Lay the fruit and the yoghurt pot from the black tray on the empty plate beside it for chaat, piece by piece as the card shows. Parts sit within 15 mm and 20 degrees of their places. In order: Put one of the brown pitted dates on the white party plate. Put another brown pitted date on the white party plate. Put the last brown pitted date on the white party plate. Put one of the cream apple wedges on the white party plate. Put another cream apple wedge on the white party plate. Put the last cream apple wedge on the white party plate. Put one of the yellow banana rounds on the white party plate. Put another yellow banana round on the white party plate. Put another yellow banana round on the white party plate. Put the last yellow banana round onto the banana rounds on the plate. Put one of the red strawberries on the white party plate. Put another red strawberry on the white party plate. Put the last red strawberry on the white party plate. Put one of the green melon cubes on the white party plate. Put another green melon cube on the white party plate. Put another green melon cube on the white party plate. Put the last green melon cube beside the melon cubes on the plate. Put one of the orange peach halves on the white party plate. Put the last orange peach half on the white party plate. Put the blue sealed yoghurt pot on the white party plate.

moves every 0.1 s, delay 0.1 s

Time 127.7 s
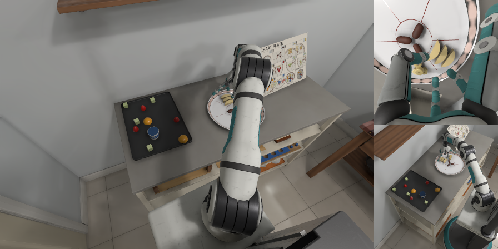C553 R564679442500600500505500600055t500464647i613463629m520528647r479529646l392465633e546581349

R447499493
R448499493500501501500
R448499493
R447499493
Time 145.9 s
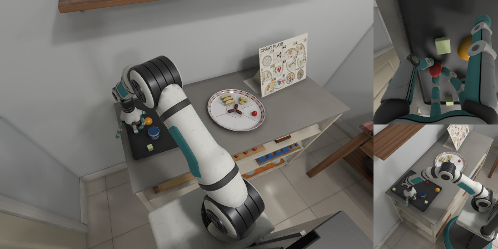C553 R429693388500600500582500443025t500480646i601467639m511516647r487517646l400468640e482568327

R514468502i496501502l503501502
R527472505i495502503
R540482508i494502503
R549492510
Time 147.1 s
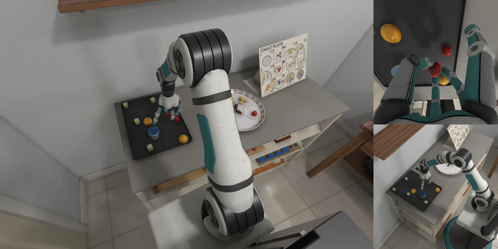C553 R480678399500600500581500442025t500480646i589471645m511515647r487517646l406470643e509551325

R552499510500501499500
R552499511
R552499510
R552499510
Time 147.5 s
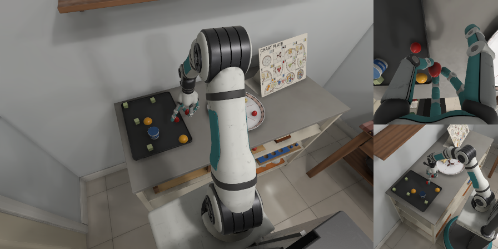C553 R503678404500600500581500441025t500480646i589471645m511515647r487517646l406470643e518551327

R552499510500501500500
R552500511
R552500511
R552499510
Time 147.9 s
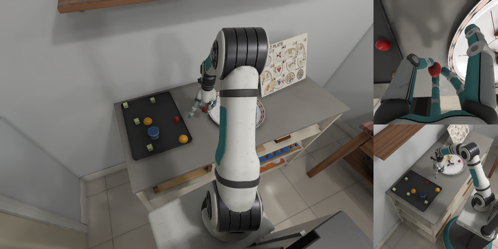C553 R526679409499600500580500440025t500480646i589471645m511515647r487517646l406470643e528552330

R552499510
R552499510500501499500
R552499510
R551499510
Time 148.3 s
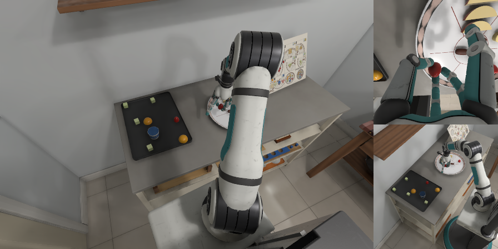C553 R550679414500600500580500440025t500480646i589471645m511515647r487517646l406470643e537556333

R551499510
R551500510501501500500
R551503510t500509496m496492496
R549507509
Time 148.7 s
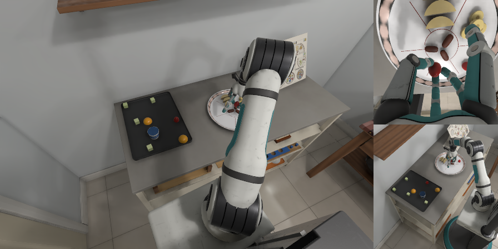C553 R573679419499600500579500439025t500480646i589471645m511515647r487517646l406470643e548562336

R539517507500500499500
R527526505
R513528502
R503525500
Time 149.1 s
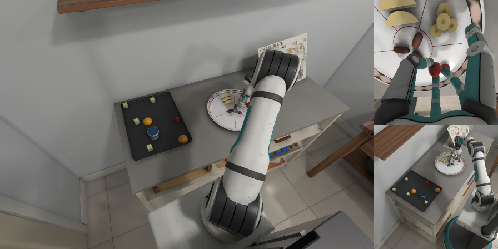C553 R590687423499600499579500439025t500479646i589471645m512515647r487517646l406470643e557573341

R499518499
R499511498
R500505498
hold
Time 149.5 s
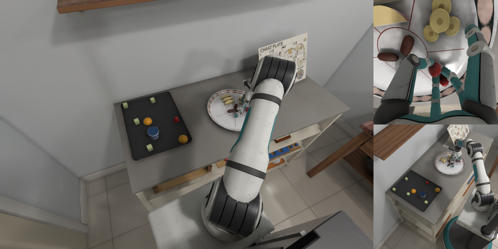C553 R591696423500600500579500439025t500479646i589471645m512515647r487517646l406470643e558578344

R499499499
hold
hold
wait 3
R498499498t500510495m494493495r504493496
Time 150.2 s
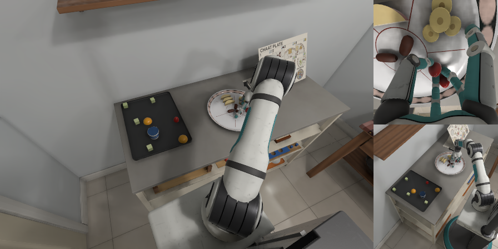C553 R591696423500600500579500439025t500479646i589471645m512515647r487517646l406470643e558578344

hold
hold
hold
Rt500505497m497496498r503496498
R499500499t500501500m500499500r501500500
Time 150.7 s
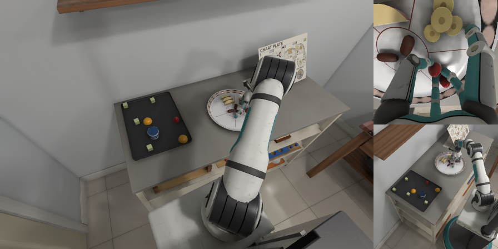C553 R591696423500600500579500439025t500479646i589471645m511515646r487517646l406470643e558578344

Rt500499500m501500500r500501500
Rm500501500
Rt500499500m500501500r499500500
Rt500499500m500501500r499501500
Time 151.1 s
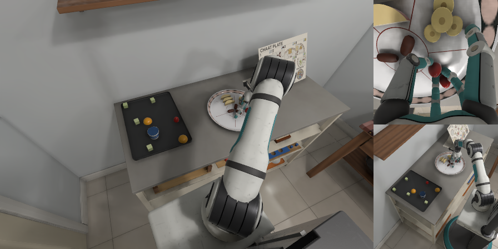C553 R591696423500600500579500439028t500478646i589471645m512516647r486519646l406470643e558578344

R500499499t500496499m502503499r497503499
R500498499t500496499r497503499
R500493499t500497500i504499498m503503500r498502500l497499498
R500487499i513496492m502503501r500501501l490497493
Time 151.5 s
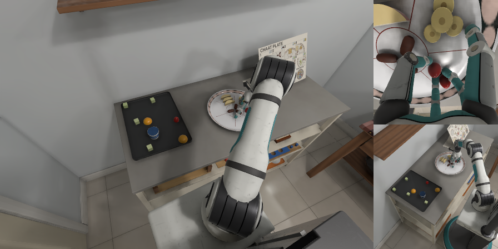C553 R591696423500600500579500439032t500475646i589471645m513518646r485520646l406470643e558578344

R500478498i518494489l490496493
R499472498i515495490l489496492
R499473499i511496491m501501500l490497492
R499481499i507498494l492498493
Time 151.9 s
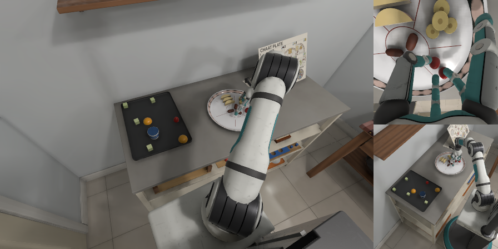C553 R591688423500600500579500439037t500473646i605466636m515521647r484522647l395466636e557573341

R500490499
Rl496499496
Ri501500499
Rl496498496
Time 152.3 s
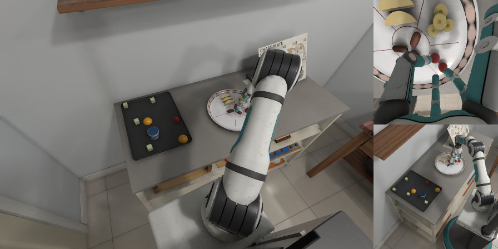C553 R591683423500600500579500439038t500473646i612464630m516522647r484522647l390465632e556571340

R499497499t500498500m501502500r499502500
R495492498500497500500t500494500m503505500r497505500
R488488497500492500500t500493500m504505500r496506500l499500499
R474490494500485500500m503504500
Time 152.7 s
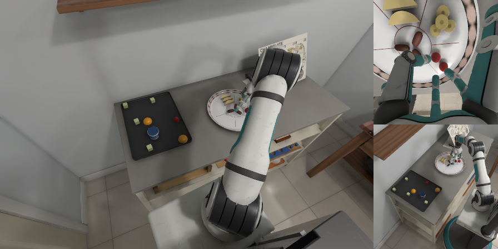C553 R589681423500600500581500442045t500469646i612464629m517524647r482524646l387463629e556570340

R460494492500478500500
R452496491500474500500
R449498491500471500500l498499498
R449499490500469500500
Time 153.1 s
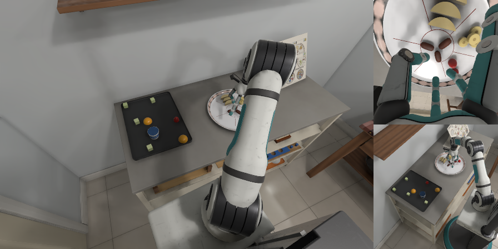C553 R571679420500600500596500474052t500466646i612464629m520527647r480528647l389464631e548563337

R449498490500469501500
R449498490500468501500l500500499
R449499490500466500500
R450499490500466500500l500500499
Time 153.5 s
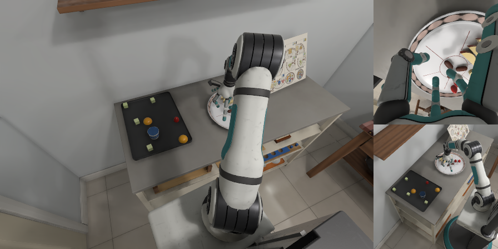C553 R549679416500600500597500523052t500466646i612464629m520527647r480528647l388464630e538557334

R450499490500466501500l498499498
R450499491500466501500l498499498
R449499490500467500500
R449499490500467500500l496499496
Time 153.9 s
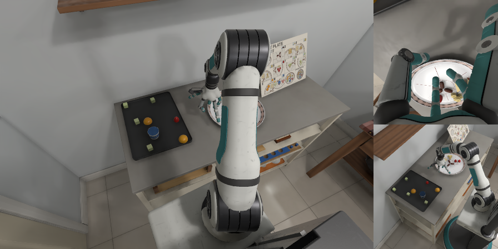C553 R529679412500600500576500565052t500466646i612464629m520527647r480528647l390464632e528554331

R450499490499467501500l496499496
R450499491499469501500
R451499491500471500500
R455500491500474500500
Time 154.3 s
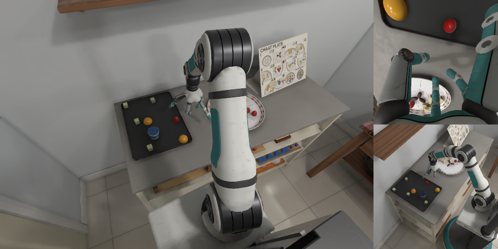C553 R503679408501600500530500595052t500466646i612464629m520527647r480528647l390464632e519553329

R460501492500477501500
R469505494500482501500
R478508496500487501500
R487509498500492501500
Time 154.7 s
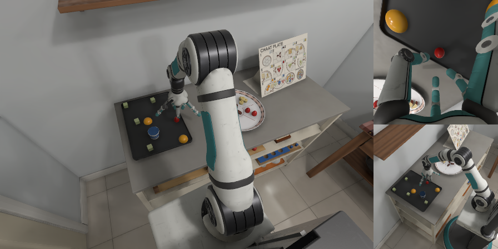C553 R488680405501600500500500600052t500466646i612464629m520527647r480528647l390464632e511554329

R495508499500495501500
R499505498
R501501499
R501499499500500500500
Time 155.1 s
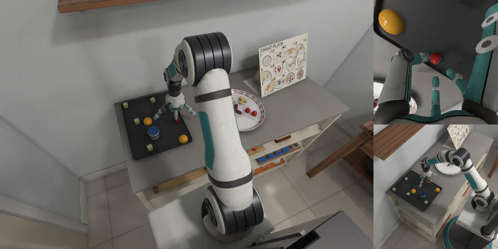C553 R484684405500600500491500600052t500466646i612464629m520527647r480528647l390464632e509556330

hold
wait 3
R502499500
R503499500
hold
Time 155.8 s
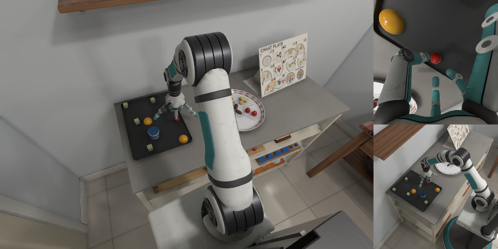C553 R485684405500600500491500600052t500466646i612464629m520527647r480528647l390464632e509556330

hold
hold
R501504500500497500500t500503500m498497500r502497500l497499497
R501510500500494500500t500504500m497496500r503496500
R501520500500494500500t500504500m497496500r503496500
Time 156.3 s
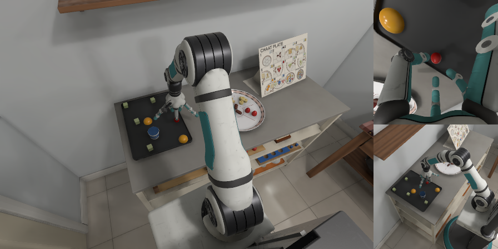C553 R485684405500600500489500599051t500466646i612464629m519527647r480527647l390464632e509556331

R501527500501496500500t500504500m497496500r503496500
R502523500501498500500t500504500m497496500r503496500
R501513499500499500500t500504500m497496500r503496500
R501505499t500504500m497496500r503496500
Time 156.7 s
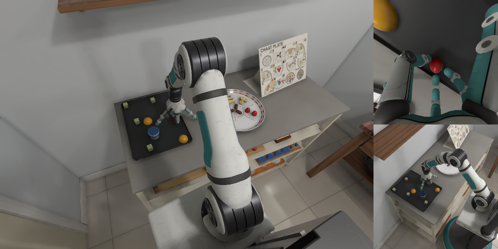C553 R485694405500600500482500598039t500472646i612464629m516522647r484522647l390464632e508561335

Rt500504500m497496500r503496500
Rt500504500m497495500r503496500
Rt500504501m497495500r503496500
Rt500499500m500499499r503495500
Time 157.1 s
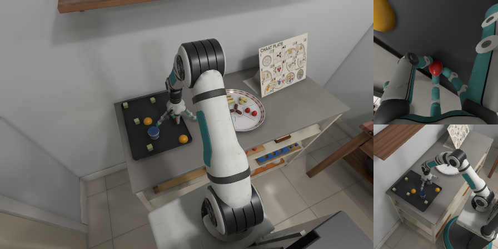C553 R485696405500600500482500598030t500476646i612464629m513518647r487518647l390464632e508562336

Rr502497500
Rt500506497i499500501m496495497r502497498l498499498
Rt500511496i495502505m494493497r503496497l501500501
Ri494502505l505502504
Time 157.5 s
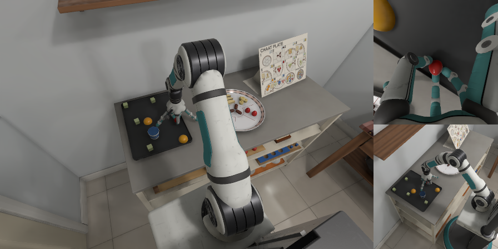C553 R485696405500600500482500598027t500475647i612464629m513517647r489515647l390464632e508562336

Ri494502505m496492496r504495496l507502506
Ri494502505l507502505
Ri494502505l506502505
Ri494502504r503495497l505502504
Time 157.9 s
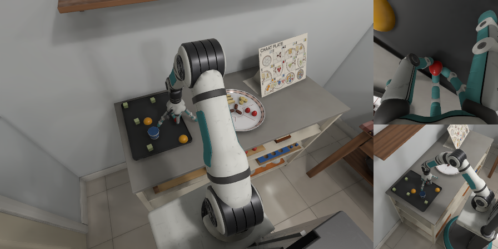C553 R485696405500600500482500598025t500478647i606466635m512516647r489515646l396466637e508562336

Ri494502504l505502503
Ri495501503r503496498l502501501
Ri494502504
R501493499l503501502
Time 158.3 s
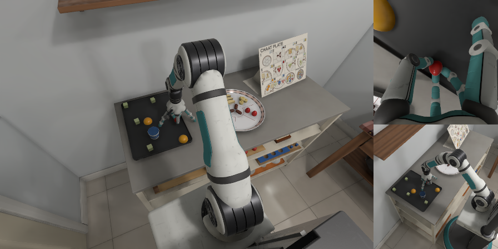C553 R485696405500600500482500598024t500478647i599468640m512516647r489515646l403468641e508562336

R501486499
R501477499
R503470500
R513469502500499500500
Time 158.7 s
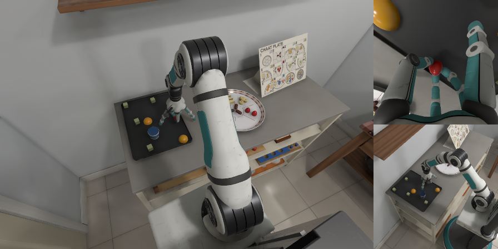C553 R485690405500600500482500598025t500478647i594470644m512516647r489515646l405469643e509559333

R526473504500497500500
R540482507500496500500
R549491509500496500500i500500499m497492496
R552497509500496500500
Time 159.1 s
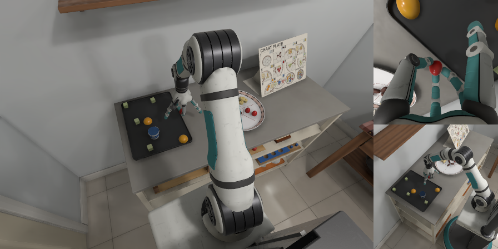C553 R496679407500600500478500598025t500478647i594470644m512516647r489515646l405469643e515553329

R552499509500496500500t500510495i499500500m496490495r503494497
R552499509500495500500t500511495i496501502r504493497
R553499509500495499500t500512494m495489494r504493496
R553500508500495499500
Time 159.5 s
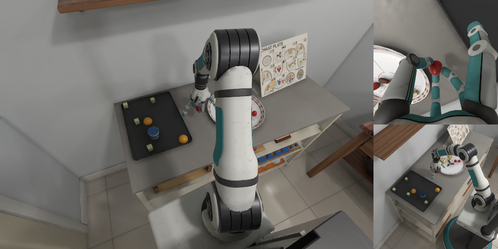C553 R518678411499600500472500596024t500478647i592470644m512516647r489515646l405469643e524553331

R552500508500495500500
R552499509500495500500m495490495r503494497
R552499509500495499500
R552499509500495499500
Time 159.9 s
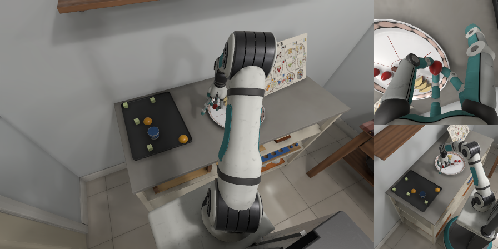C553 R542679416499600500464500593024t500478647i589471645m512515646r490514646l405469643e534556333

R551499508500495499500
R551499508501495499500t500508496m496492496r501497498
R552499509501495500500t500509496r501496498
R552499509500495500500t500510495m496491496r502495498
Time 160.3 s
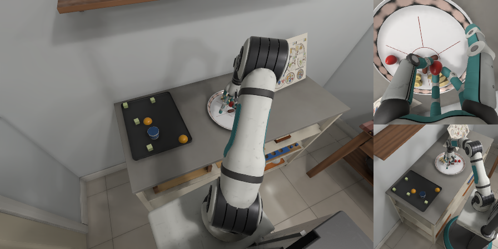C553 R565679420500600500457500590024t500478647i589471645m512515646r489515646l405469643e544561336

R551500509500495499500t500511494m495490495r503494497
R550503508501496499500t500512494
R548507507501496499500m495489494
R539517506500497499500
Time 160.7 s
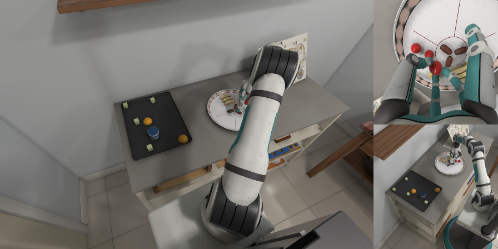C553 R588680424500600500450500587024t500478646i589471645m512515647r489515646l405469643e555570340

R527526504500497500500
R513528502
R503525500
R498518499
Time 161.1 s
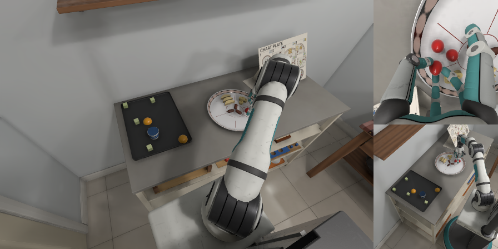C553 R601690426499600499446500584024t500478646i589471645m512515646r489515646l405469643e562582344

R498511498
R499505498
R500501499
hold
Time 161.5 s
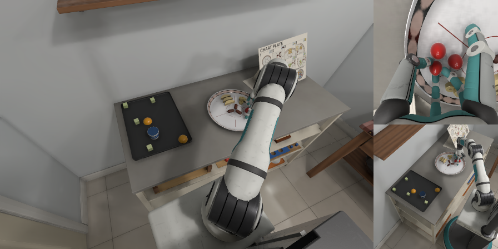C553 R601696426500600500446500584024t500478646i589471645m512515646r489515646l405469643e563585345

hold
hold
Rt500506497m497494497r502497498
R499500499t500501500m500499500r500499500
Rt500499500m500501500r500501500
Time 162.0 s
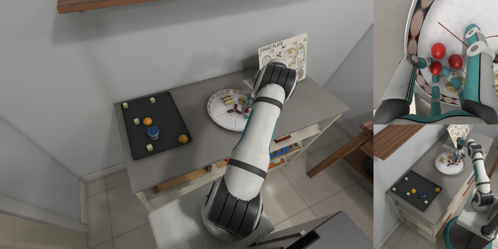C553 R601696427500600500446500584024t500478646i589471645m512515646r489515646l405469643e563585345

Rm501501500r499501500
Rt500499500
Rm501501500r499501500
Rt500496500i502500499m503504500r497504500l499500499
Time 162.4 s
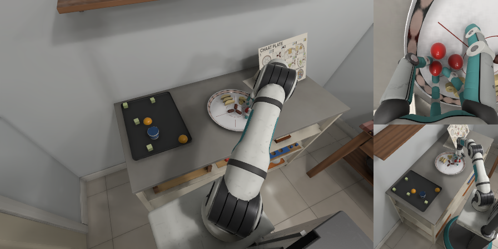C553 R601696427500600500446500584028t500476647i589471645m513517647r488516646l405469643e563585345

R500498499t500492499i512496493m505507499r495507500l491497494
R500493499t500494499i515495491m504506500l489497493
R500487498t500498500i515495490l489496492
R500478498t500501500i512496491l492497494
